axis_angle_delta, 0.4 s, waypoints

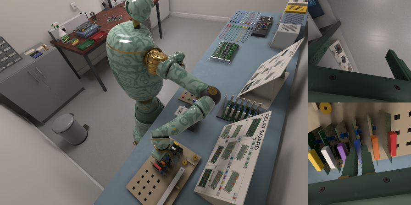R -104 -590 928, -2 -1 -100, -91 -42 2, 9. L 398 105 706, 0 0 -100, 0 100 0, 110. Base. Camera -166 -869 1697, 16 62 -77, 89 -42 -15

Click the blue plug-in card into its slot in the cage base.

right position: 1.5 0.3 9.8; rotation: 0.02 -0.07 1.00 2.8; gripper: 0.0
left position: 0.0 0.0 0.0
base: 0.0 0.0 0.0
